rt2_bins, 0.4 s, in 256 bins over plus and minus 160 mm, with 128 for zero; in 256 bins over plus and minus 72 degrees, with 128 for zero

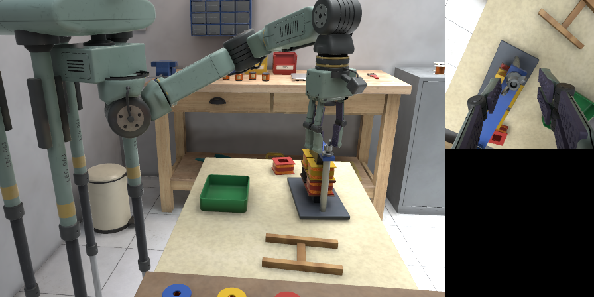R 748 3 180, 0 0 -100, -63 -78 0, 48. Base. Camera 885 -757 429, -42 84 -33, 90 44 -1

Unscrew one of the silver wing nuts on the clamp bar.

0 128 129 128 128 128 128 153 128 128 128
